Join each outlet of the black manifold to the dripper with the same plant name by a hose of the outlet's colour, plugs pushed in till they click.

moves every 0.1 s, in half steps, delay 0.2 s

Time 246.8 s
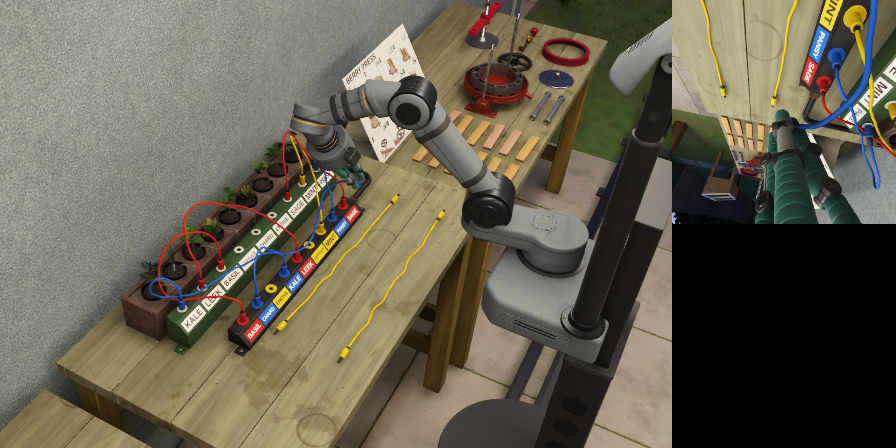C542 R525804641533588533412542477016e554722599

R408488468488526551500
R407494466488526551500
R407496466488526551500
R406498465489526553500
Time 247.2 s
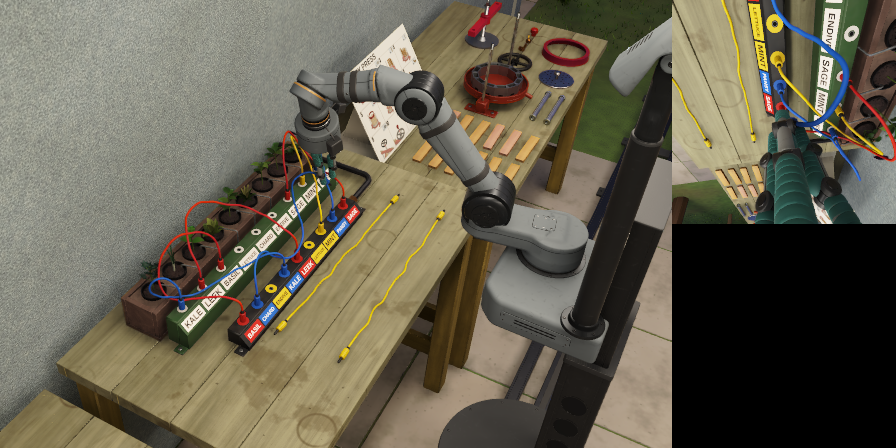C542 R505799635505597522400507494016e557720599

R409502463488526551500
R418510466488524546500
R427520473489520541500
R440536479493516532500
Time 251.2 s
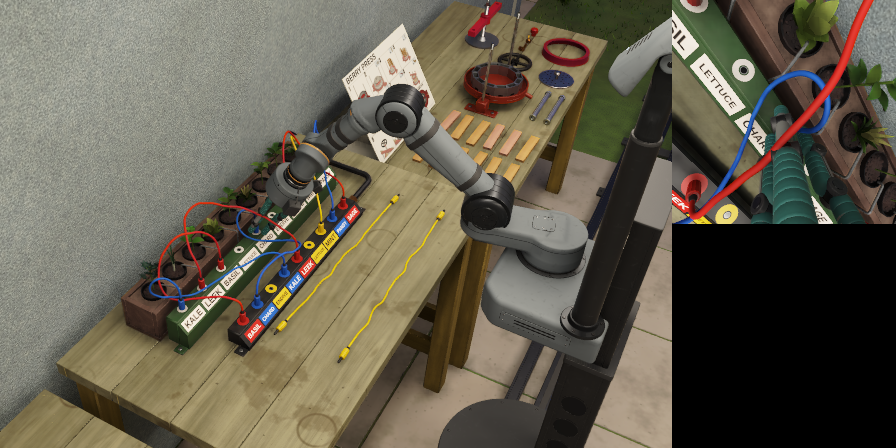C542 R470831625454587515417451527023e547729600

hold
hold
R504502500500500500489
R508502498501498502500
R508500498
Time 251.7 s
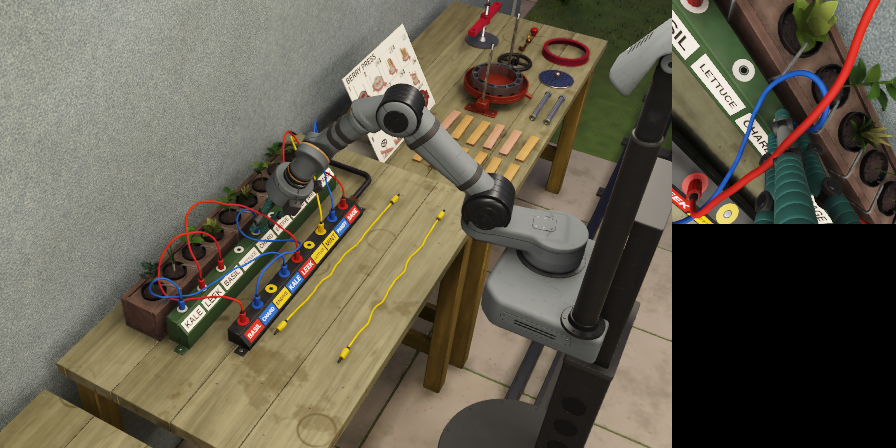C542 R470831625453587515417451527018e547729600

R508498498499500498511
hold
hold
R502500499
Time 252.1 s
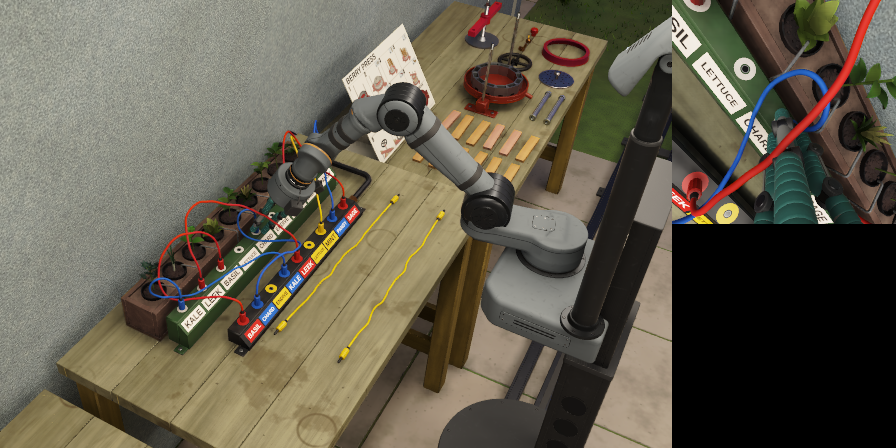C542 R471831625453587515417451527025e548728600

R500500500
R502494499
R506486499
R513472495
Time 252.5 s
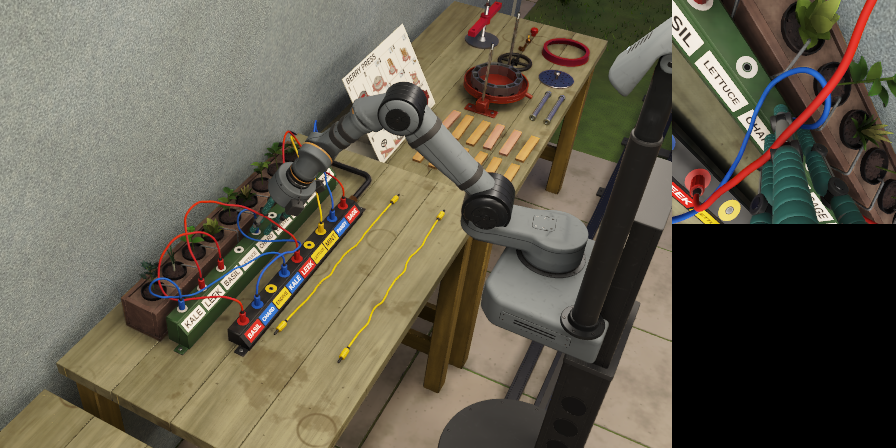C542 R471830625453587515417451527028e548728600

R519460493499502498500
R531448486495504499500
R545444478490510494500
R563442468482516492500
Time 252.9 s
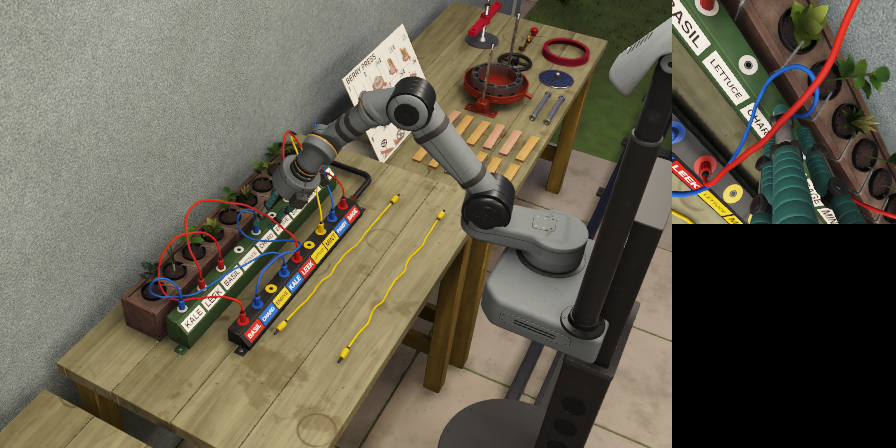C542 R475822623454588514417452529028e555722598

R574448460474520487500
R583460452466526485500
R586476445459532482500
R578492443458534480500
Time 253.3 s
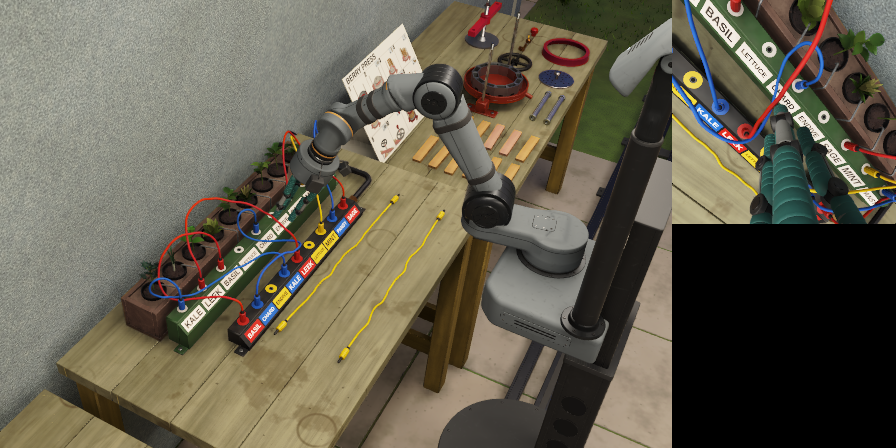C542 R491810614462592504420465549028e568713596

R569502444458534480500
R558514444456534479500
R548524447454534480500
R538532450456534479500
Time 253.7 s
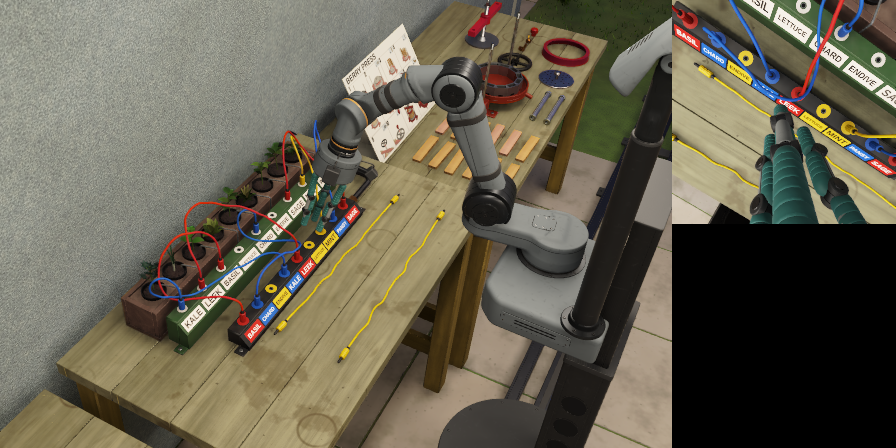C542 R506810602473595483434495575028e574711597

R535534449457536481500
R534534448457534481500
R534534450457534481497
R535534452457536481500
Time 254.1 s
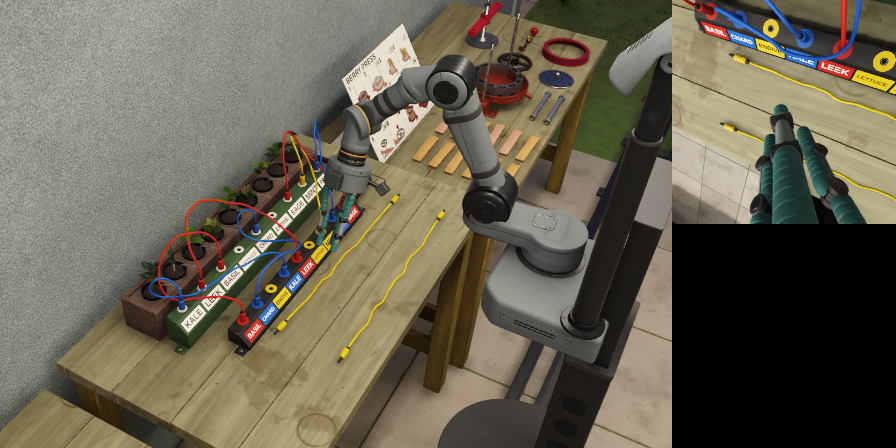C542 R514817591478589459457529586028e571713602

R534534450458534483500
R534536450458532483500
R533538449460532484500
R527540447463530484500
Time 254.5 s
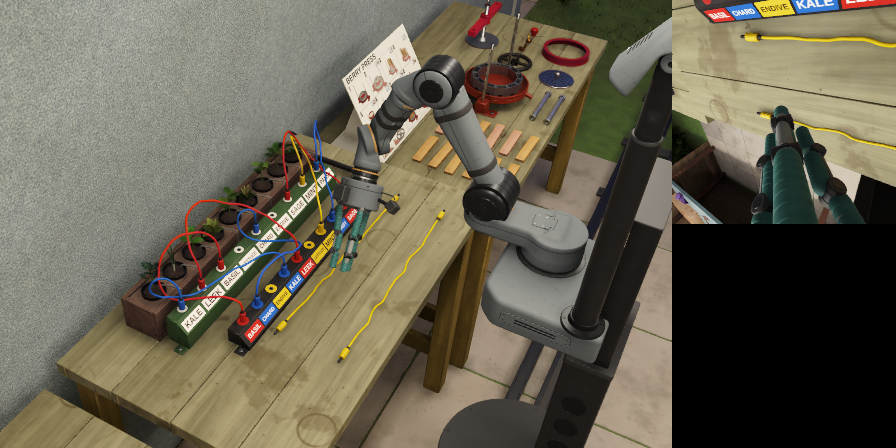C542 R522825579476574438486561578025e565719611

R523542440466528485500
R519546441469526486500
R514548441474524487500
R512542445478518490500
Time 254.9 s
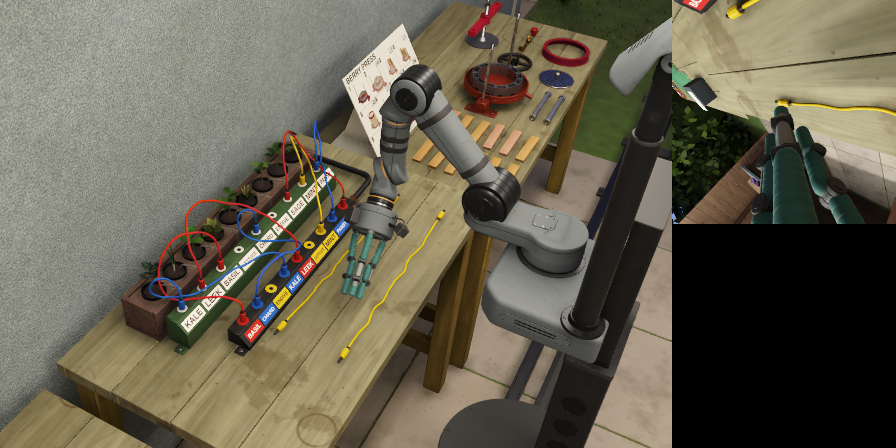C542 R527834567468559426509580560025e553732619

R510534453484514493500
R506526466488510495500
R504518479493506495500
R501508490496502498500
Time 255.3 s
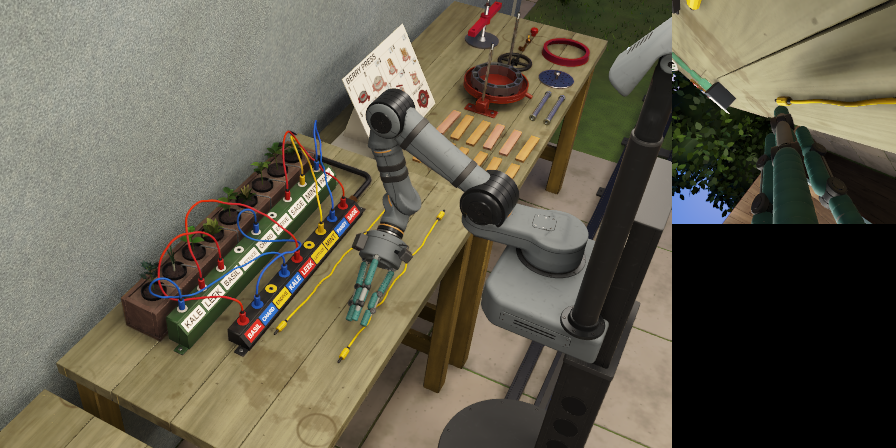C542 R529842556462551423521586546025e543748622

hold
hold
hold
R496504493500502500500
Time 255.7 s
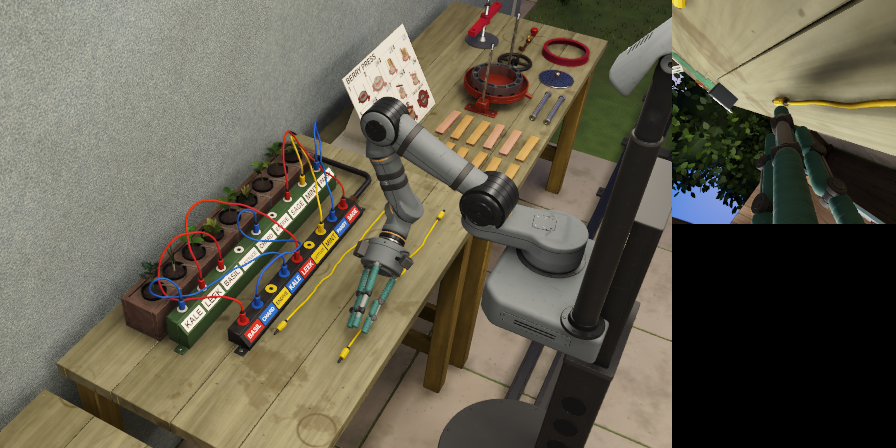C542 R529844555462550422522587545025e542750621

R491506484
R484510472500504500500
R480514465498506501500
R480516465
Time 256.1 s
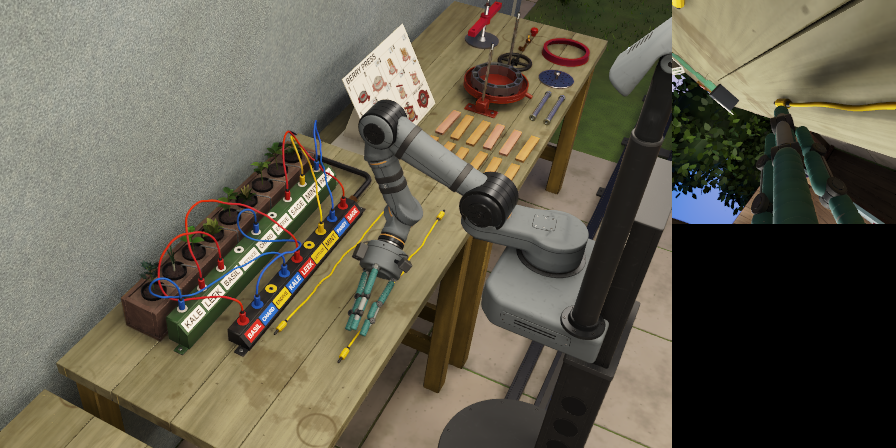C542 R527845552461550423523587544025e539752618

R483518471500504500500
R490518478
R492518486
R496514493
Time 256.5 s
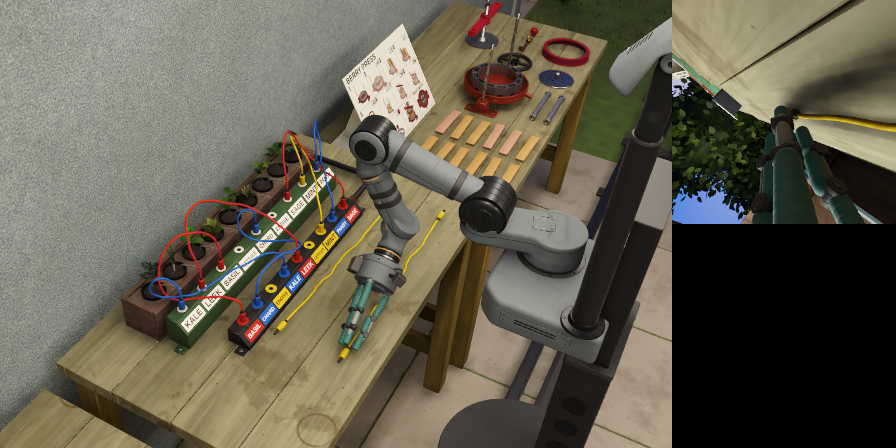C542 R523849545458549424524587543025e534758610

R498508497500500500481
R499506498
R499508498
hold
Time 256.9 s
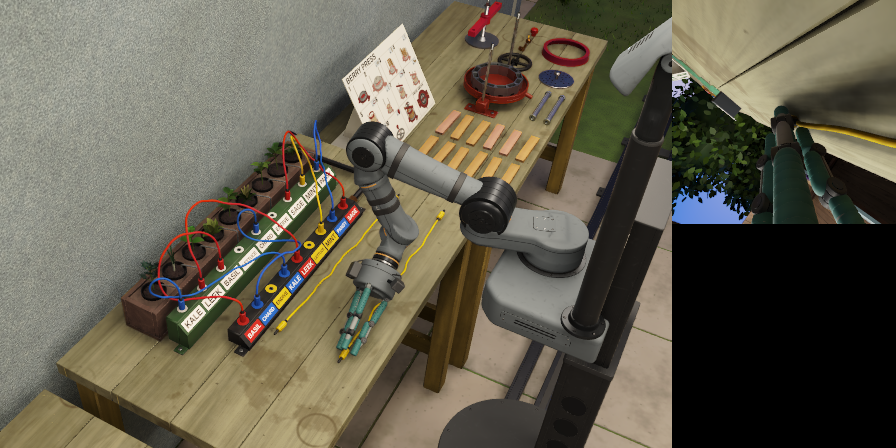C542 R523850544458549424524587543020e533760610

hold
hold
hold
hold
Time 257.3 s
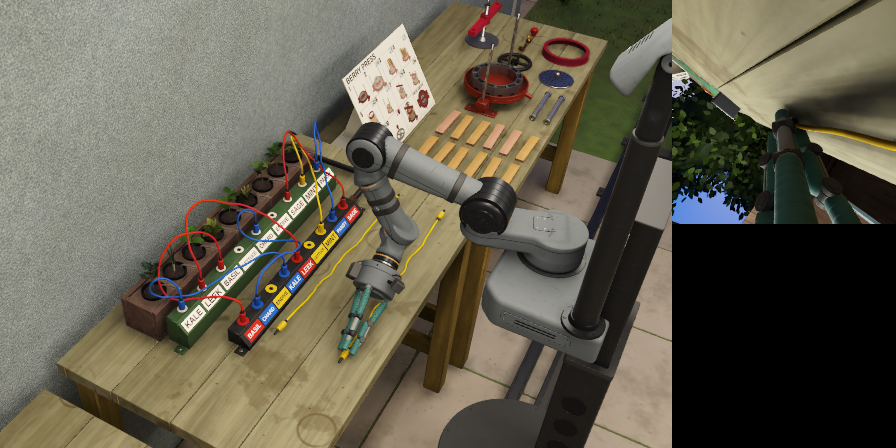C542 R523851545458549424523587543017e533760610

R498504497
hold
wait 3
R498496497
R497488499503500501500
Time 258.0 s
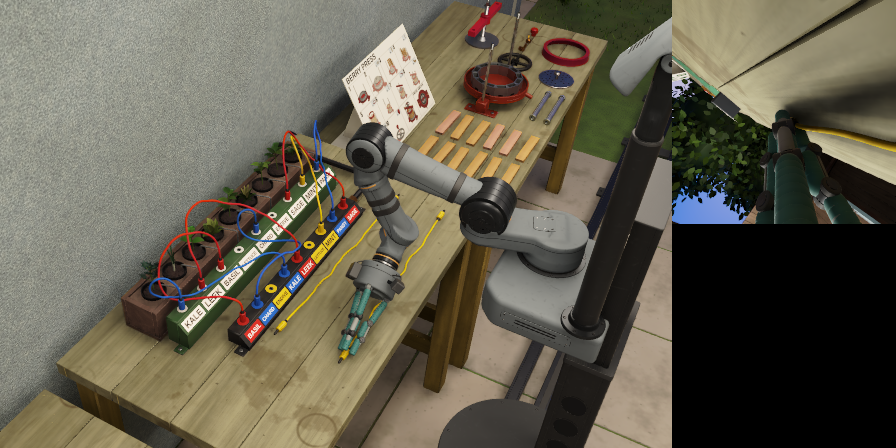C542 R523851544458549424524587543016e533760610

R497474506507496500500
R496464516512492500500
R490458531520488502500
R487454545529484502500
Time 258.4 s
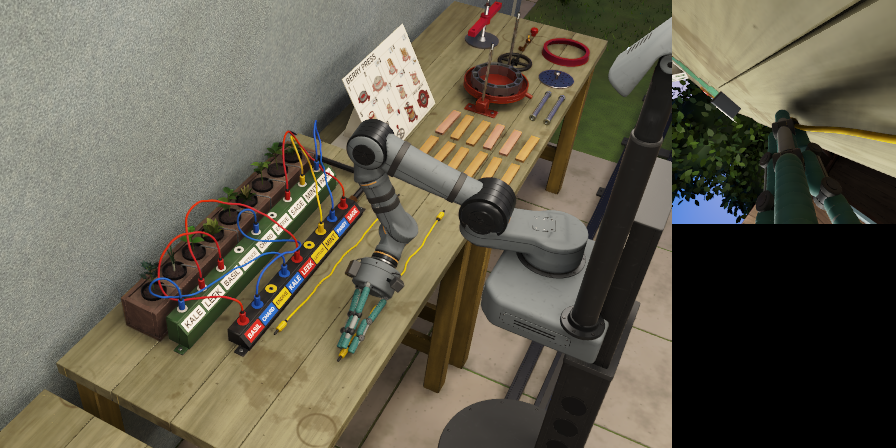C542 R522847545459552425523585547016e536750607

R481454559536480502500
R478456573543478503500
R475460581548476502500
R474462582550474503500
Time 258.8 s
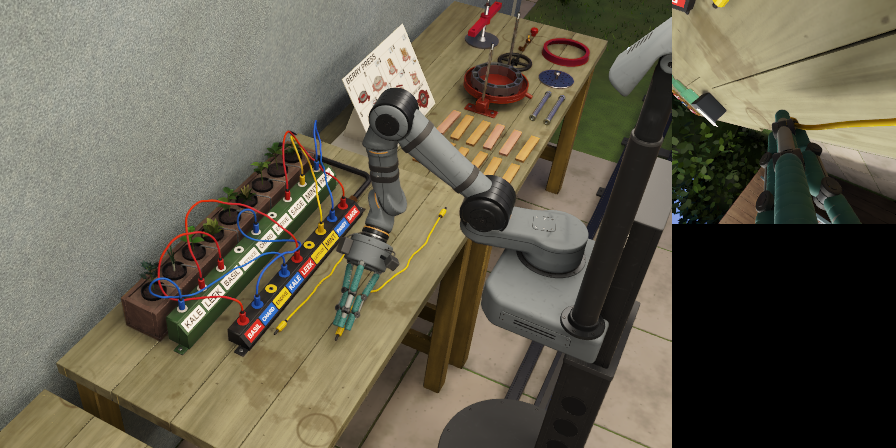C542 R519837556468568434513572568016e551726601

R472464583551472505500
R472466583551474505500
R474468582550474503500
R476470579550474503500
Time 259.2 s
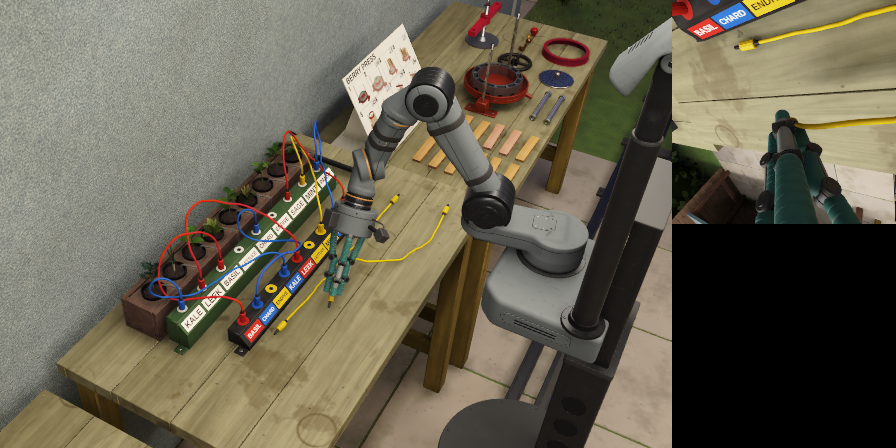C542 R513828574477588458496542591016e564715594

R479476579552474502500
R482480577553472504500
R486488580553472504500
R489496580552474502500
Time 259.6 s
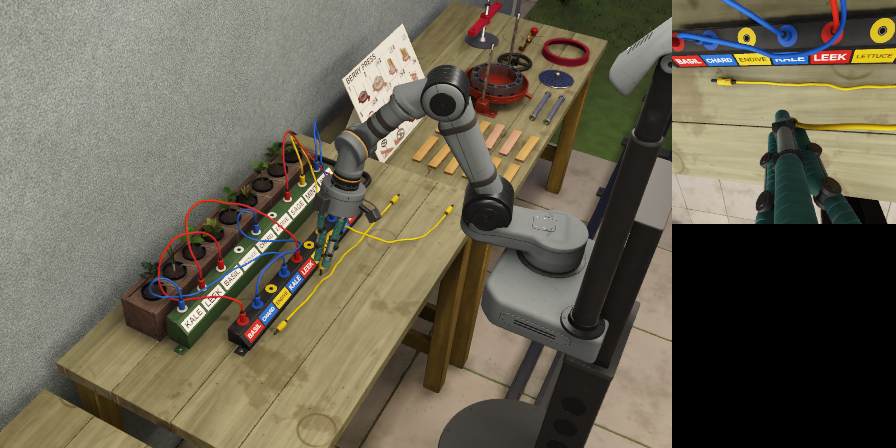C542 R508822592479597489476506597016e568712588

R492506578551476500500
R493514576549476501500
R493524564542478501500
R492530551533484502500e465522467
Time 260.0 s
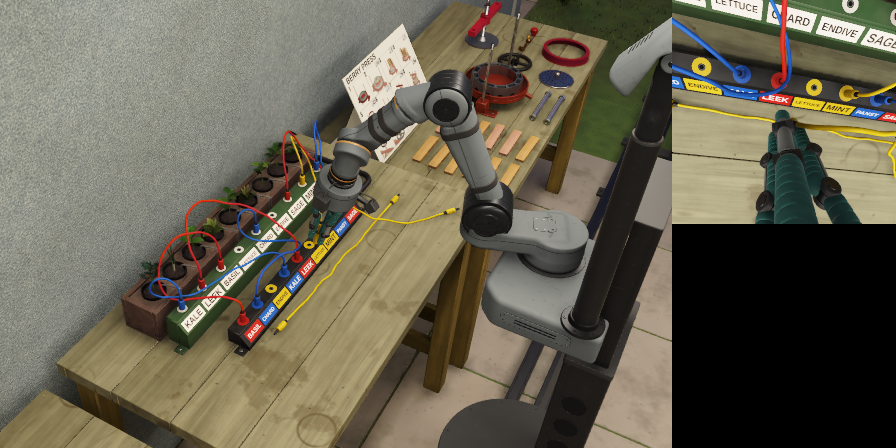C542 R506821609476595521458471586016e566712583

R493534536523488500500
R495534524516492500500
R495530515509496499500
R498524508
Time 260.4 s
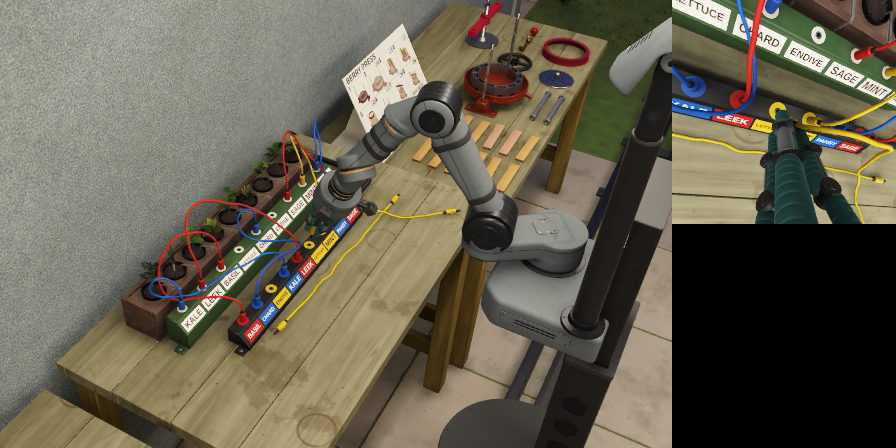C542 R504827619471588537449453572016e560717578

R499516503
hold
hold
hold
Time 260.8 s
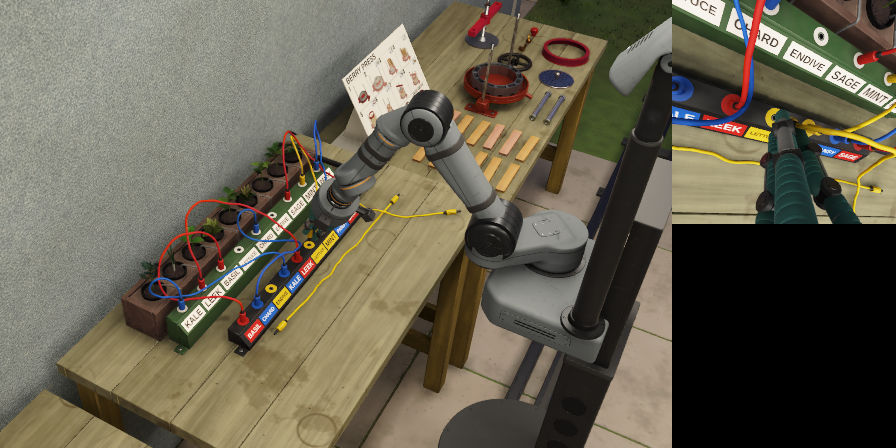C542 R503832621471587539449451571016e557720578

hold
hold
hold
hold
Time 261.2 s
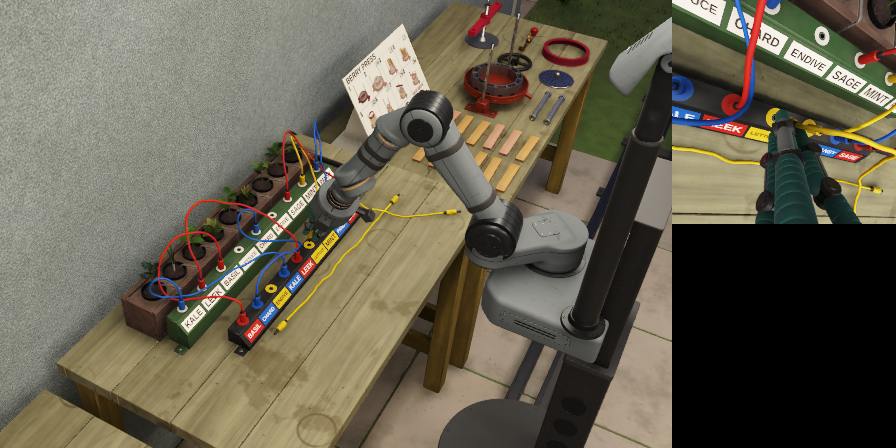C542 R503832621471587539449451571016e557720578

hold
hold
R499508503503500501500
R499516505
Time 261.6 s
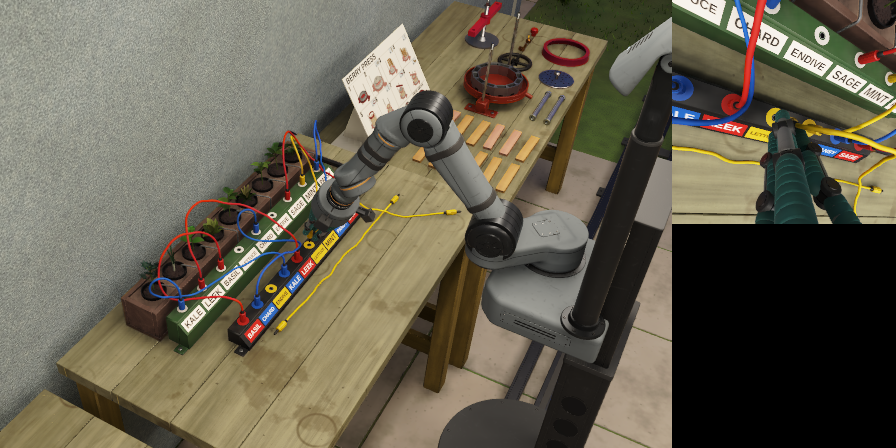C542 R503832621471587539449451571016e557720578

R499514503
R500512500
R500514500
R500518500499500498500
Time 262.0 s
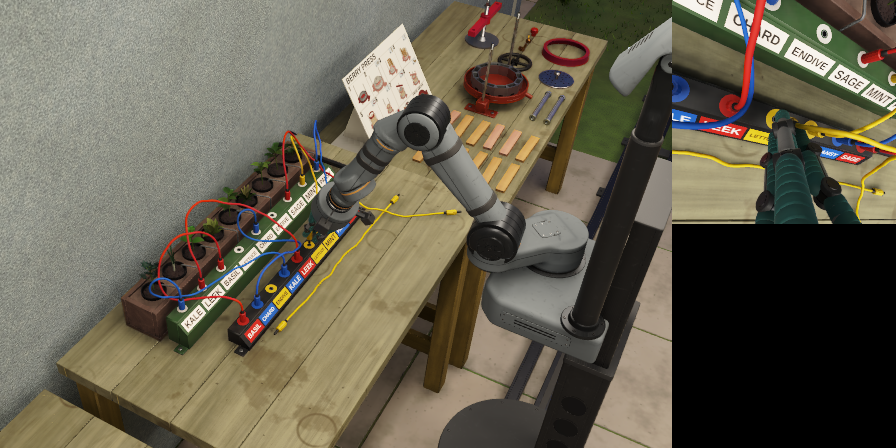C542 R503834621470587540449451570016e556722578

R502522499
R504530500498500497500
R504540500494500494500
R504546500493500492500
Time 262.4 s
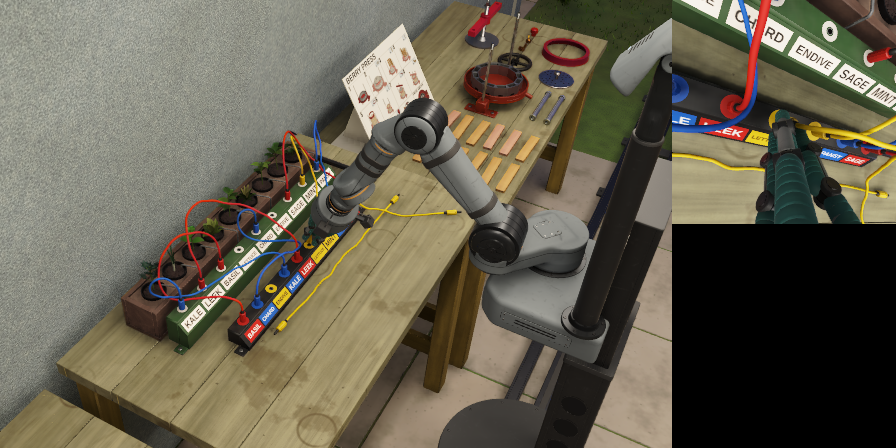C542 R503837621470587540449450570016e554725577

R504546500493500492500
R504544500
hold
hold
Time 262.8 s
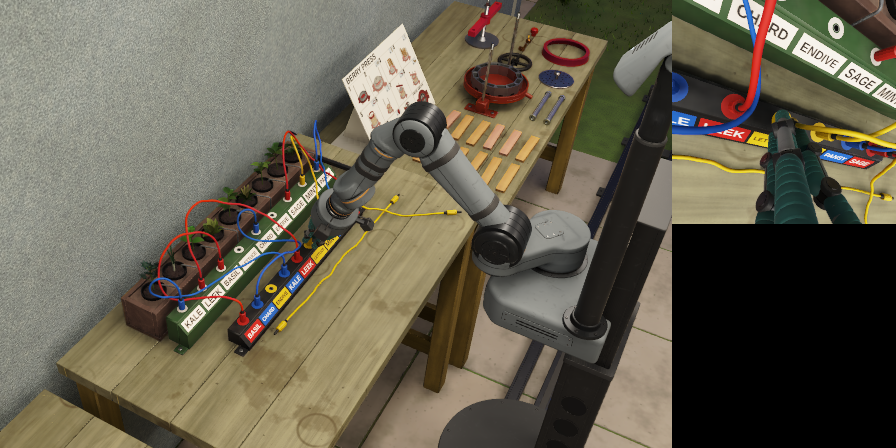C542 R503839621471587540449451570016e553726578

hold
hold
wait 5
R504520500496500498500
R503506501500500500500
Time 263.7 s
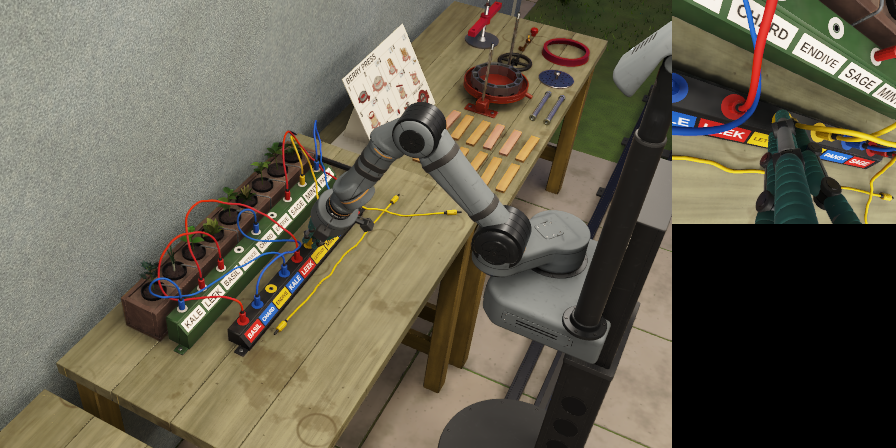C542 R503839621471587540449450570016e553726578

R501500502
R501496502499502498512
hold
R502496499
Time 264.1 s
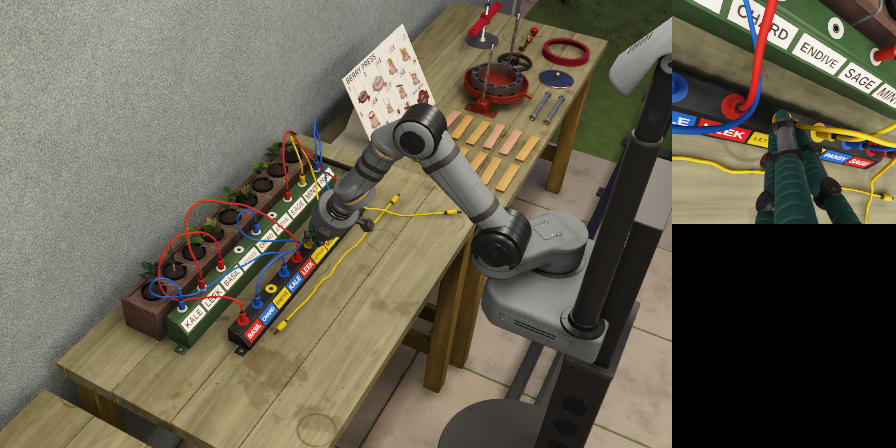C542 R503839621471587540449450570016e554726577

hold
hold
R502496499
R504488495
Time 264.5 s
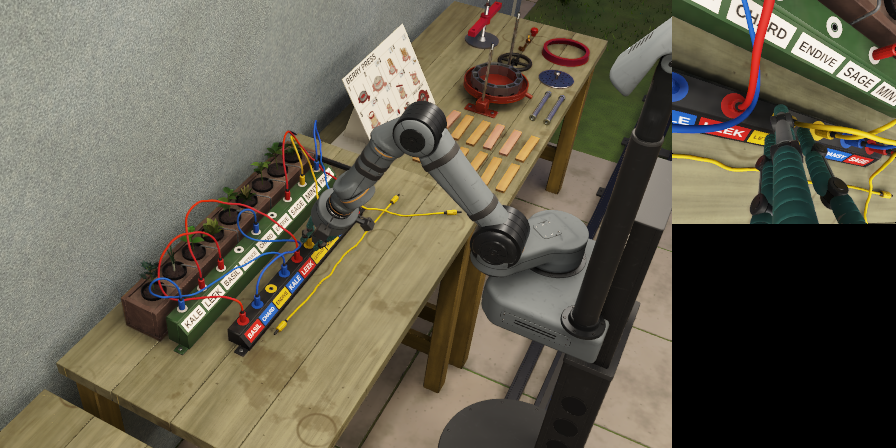C542 R503838621471587540449451570028e554725577

R508474491
R514462488500498500500
R523448487498496497500
R535438489498496492500
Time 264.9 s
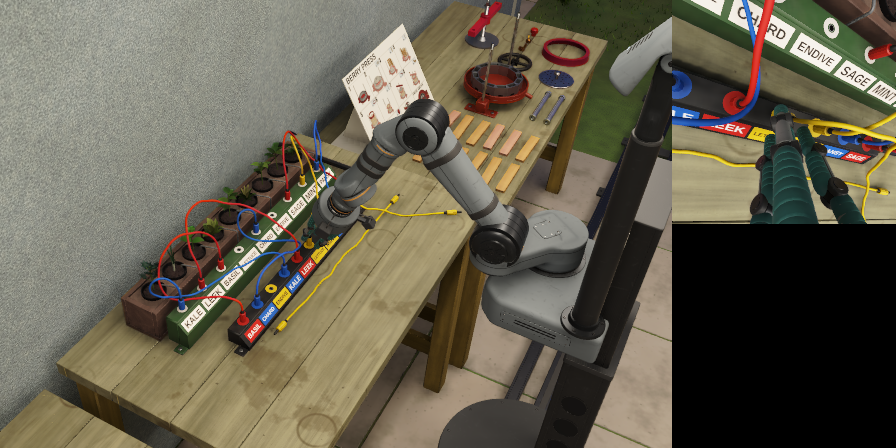C542 R505834620471587540449450570028e558721576

R550440499494494485500
R559444505491490480500
R565456516487486473500
R571472526484482465500
